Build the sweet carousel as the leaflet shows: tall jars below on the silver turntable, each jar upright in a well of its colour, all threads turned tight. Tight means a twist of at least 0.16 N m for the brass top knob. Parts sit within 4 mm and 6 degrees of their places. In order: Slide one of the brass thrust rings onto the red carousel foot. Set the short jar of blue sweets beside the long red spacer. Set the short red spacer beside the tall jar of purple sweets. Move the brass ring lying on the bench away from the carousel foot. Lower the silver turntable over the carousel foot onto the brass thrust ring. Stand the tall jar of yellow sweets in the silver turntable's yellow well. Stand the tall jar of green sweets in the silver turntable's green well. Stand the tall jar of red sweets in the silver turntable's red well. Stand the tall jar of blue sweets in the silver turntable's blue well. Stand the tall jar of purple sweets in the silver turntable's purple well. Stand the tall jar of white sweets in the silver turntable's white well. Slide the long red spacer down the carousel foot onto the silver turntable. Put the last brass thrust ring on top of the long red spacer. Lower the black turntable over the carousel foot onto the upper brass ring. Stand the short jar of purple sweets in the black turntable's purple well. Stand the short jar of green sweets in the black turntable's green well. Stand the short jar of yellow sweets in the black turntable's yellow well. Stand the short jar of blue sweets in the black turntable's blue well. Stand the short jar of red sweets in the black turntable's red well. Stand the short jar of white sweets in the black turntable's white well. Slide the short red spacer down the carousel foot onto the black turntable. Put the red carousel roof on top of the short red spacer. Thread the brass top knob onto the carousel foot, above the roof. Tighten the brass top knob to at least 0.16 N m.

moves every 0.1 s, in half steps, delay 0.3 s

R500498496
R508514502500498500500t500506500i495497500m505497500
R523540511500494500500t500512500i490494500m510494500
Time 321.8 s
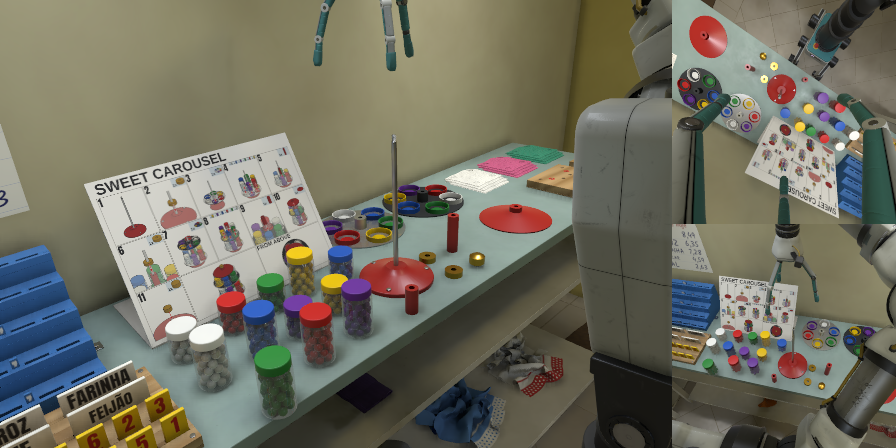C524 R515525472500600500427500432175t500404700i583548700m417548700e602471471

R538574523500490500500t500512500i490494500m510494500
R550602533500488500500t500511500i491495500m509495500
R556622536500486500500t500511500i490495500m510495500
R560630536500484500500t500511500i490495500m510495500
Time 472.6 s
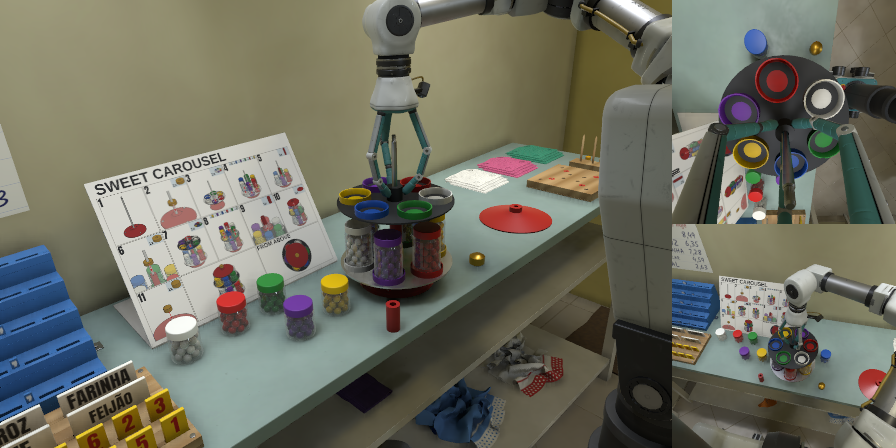C524 R523584473499600495521496402026t500483698i517511699m482512700e608502503

R462436462t500482501i515508500m486507499
R435460435t500486500
R410494415503500499500i507503500m494503500e397482456
R397514405t500497500e381494448
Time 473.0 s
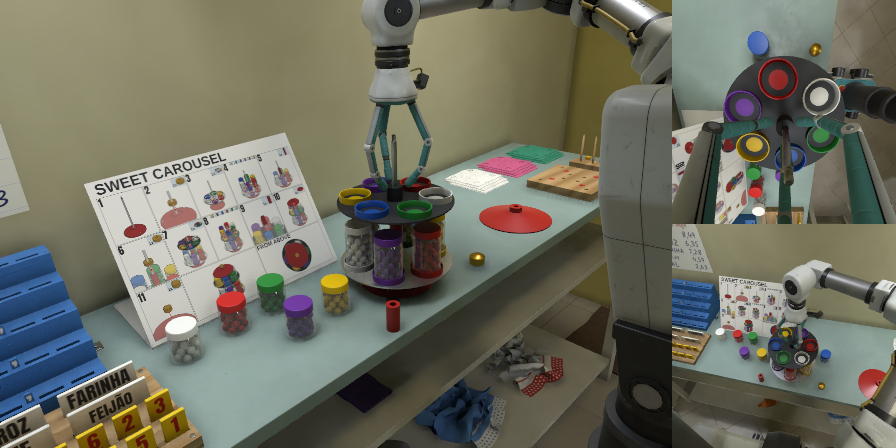C524 R522579472499600496523497403045t500472699i525515699m474516700e608501502

R395524400504500500500m499500500e379502443
R396526398e382510440
R397528401e386514436
R397530401502500501500
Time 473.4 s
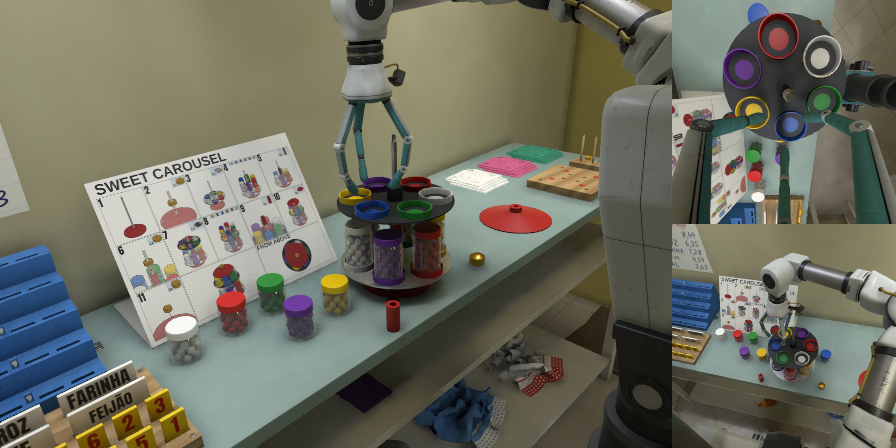C524 R509577460500600497523497403065t500461699i534519699m467520699e594497496

R399536402502500501500
R403544406504500502500
R416564418
R433582434
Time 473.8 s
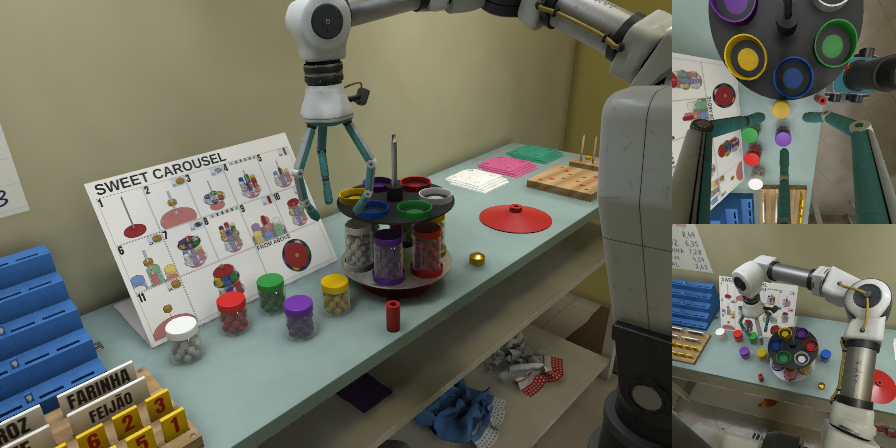C524 R493582445501600499523499403066t500460699i534519699m466520699e575498485

R454600456
R474610474
R488606486
R496594494
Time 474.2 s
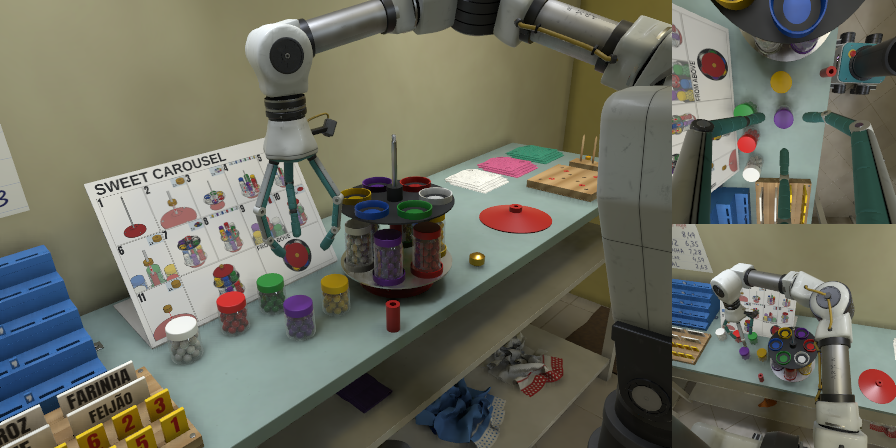C524 R480592433501600500523500403066t500460699i534519699m466520699e559504474

R500564496
hold
R501512498
hold
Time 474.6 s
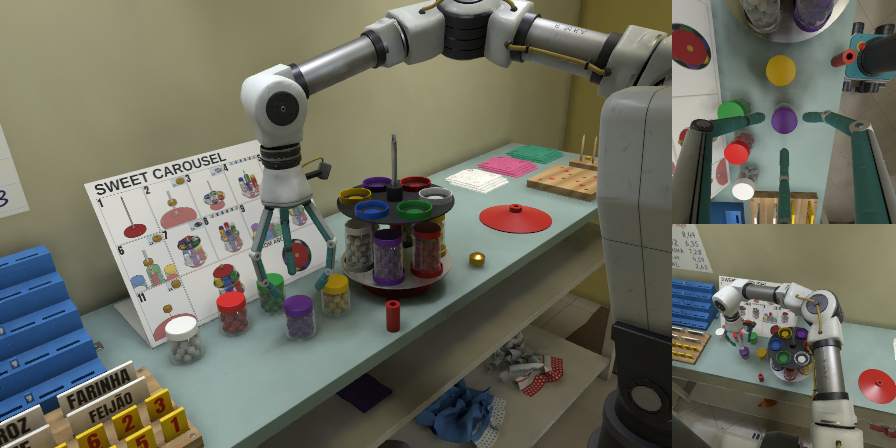C524 R477609431500600500523500403066t500460699i534519699m466520699e554513472

hold
hold
hold
hold
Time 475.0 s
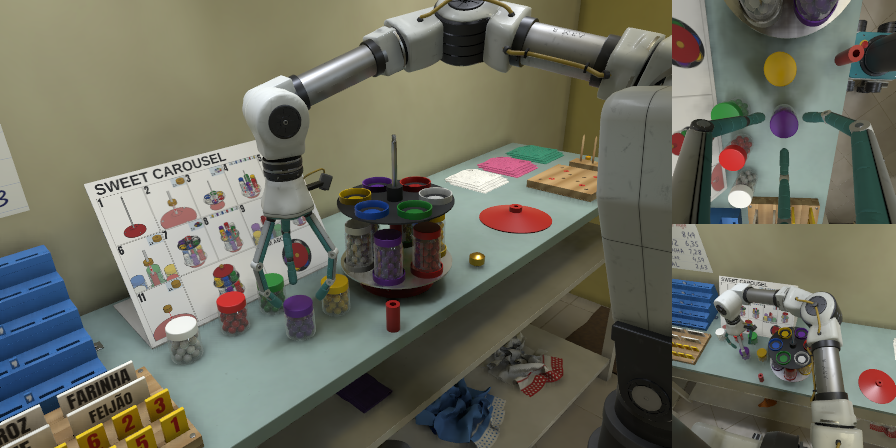C524 R477612431500600500523500403066t500460699i534519699m466520699e553516472

R501498498
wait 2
R503512499t500505500i496498500m504497500
R503526499
R503534499i496498500
R502532496t500505500i496498500m504498500
R502522496i496498500m504498500
Rt500505500i496497500m504498500
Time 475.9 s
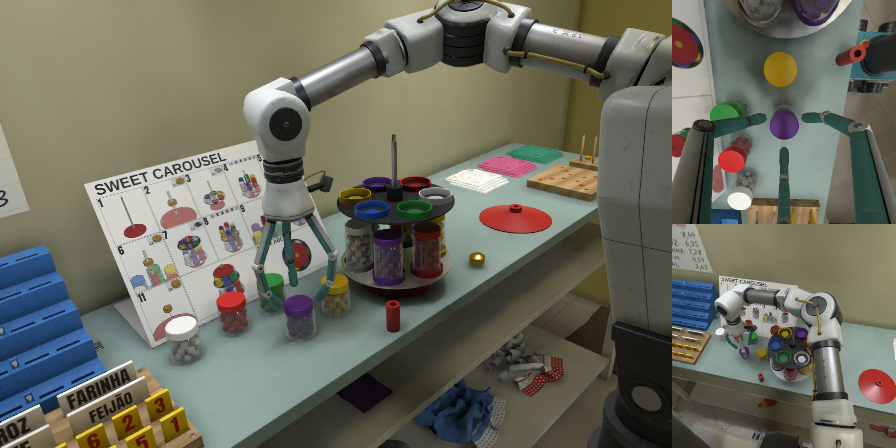C524 R478613431500600500523500403059t500464699i531518699m469518699e553516472

Rt500504500i496497500m504497500
Rt500504500i496497500m504497500
Rt500499500i496498500m499500500
Rt500503499i495498499m504497499
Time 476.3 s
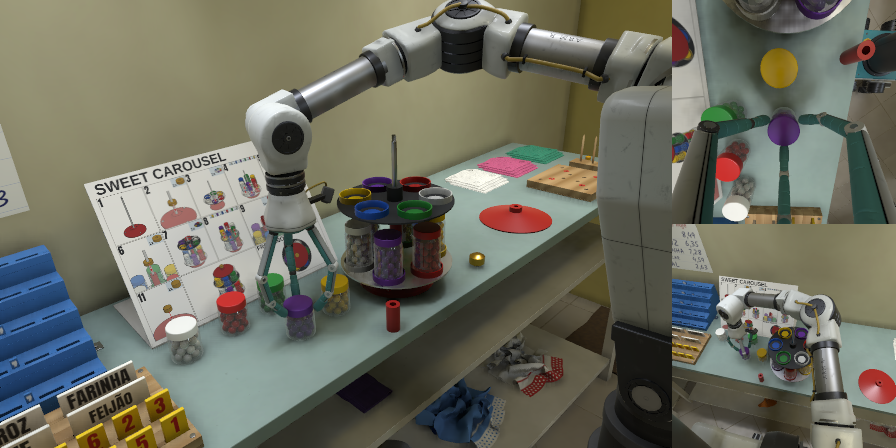C524 R478617431500600500523500403049t500469699i527516699m473516699e553519472

Rt500510497i488493496m513493496
Rt500517496i481489494m521488494
R499494497t500517495i480488493m522488493
R499464497t500516496
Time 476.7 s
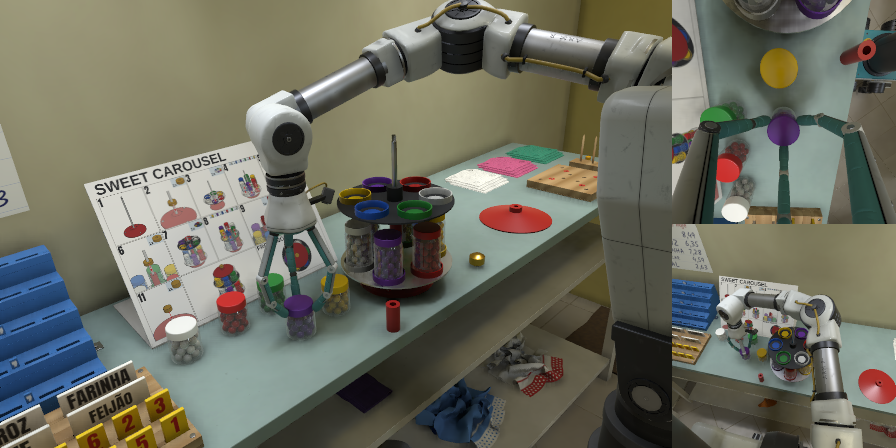C524 R478618431500600500523500403045t500471699i524514700m474515699e553519472

R499430497
R499394497m521487493
R502372496
R501362498
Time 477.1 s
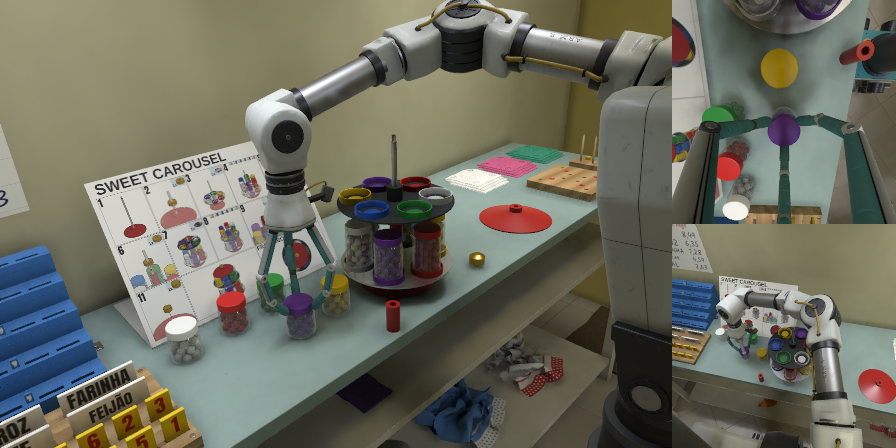C524 R478616431500600500523500403043t500473698i524514699m475515699e553518472

R502358501
R510360513e527434494
R520364528
R536380553
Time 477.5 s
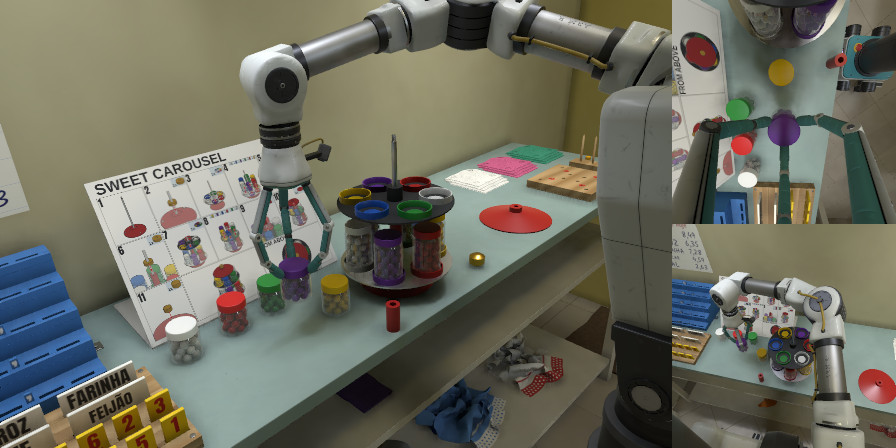C524 R478597431500600500523500403043t500473698i524514699m475515699e556510472

R550400572
R563422591499500497500
R569436602
R573446608i479489493m520486493
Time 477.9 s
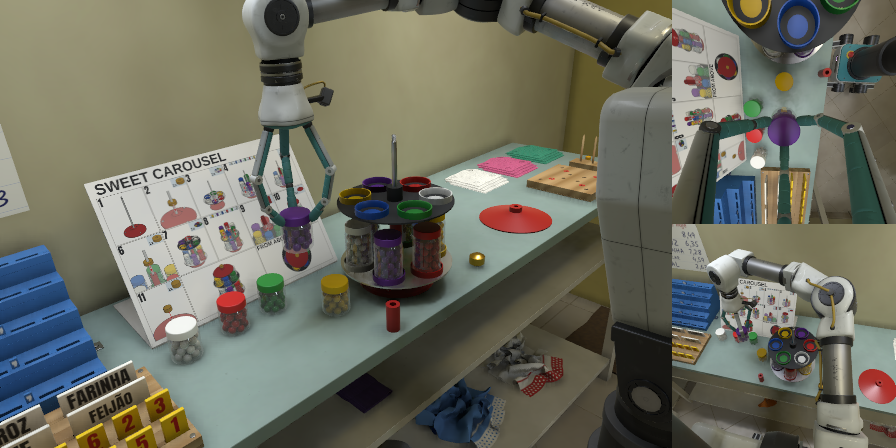C524 R481576437500600500523500403043t500473698i524513699m475515699e561499472

R575448609
R575450609
R573450608
R573452608
